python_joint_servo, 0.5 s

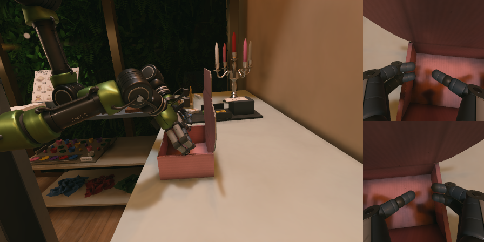R joints -20 3 102 26 -65 96, 576 -29 80, 55 -7 -83, -3 -100 7, 29, tips 0 -23 129, 12 22 131, -12 23 134. L joints -5 -1 106 35 -72 82, 575 131 80, 56 7 -83, 3 -100 -7, 29, tips 0 24 129, 12 -23 131, -12 -22 134. Torso joints 702. Base. Camera 579 -550 331, -4 95 -31, 100 2 -8
right.servo_j([-0.354, 0.047, 1.775, 0.456, -1.131, 1.673])
right.gripper.move(0.029)
right.move_thumb(0.000, -0.023, 0.129)
right.move_index(0.012, 0.022, 0.131)
right.move_middle(-0.012, 0.023, 0.134)
left.servo_j([-0.094, -0.020, 1.849, 0.608, -1.260, 1.434])
left.gripper.move(0.029)
left.move_thumb(0.000, 0.024, 0.129)
left.move_index(0.012, -0.023, 0.131)
left.move_middle(-0.012, -0.022, 0.134)
torso.move(0.702)
base.move(0.000, 0.000, 0.000)

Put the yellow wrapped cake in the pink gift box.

right.servo_j([-0.292, 0.009, 1.931, 0.542, -1.223, 1.643])
right.gripper.move(0.035)
right.move_thumb(0.000, -0.025, 0.129)
right.move_index(0.012, 0.023, 0.131)
right.move_middle(-0.012, 0.034, 0.133)
left.servo_j([-0.018, -0.007, 1.956, 0.647, -1.385, 1.448])
left.gripper.move(0.035)
left.move_thumb(0.000, 0.025, 0.129)
left.move_index(0.012, -0.024, 0.131)
left.move_middle(-0.012, -0.034, 0.134)
torso.move(0.703)
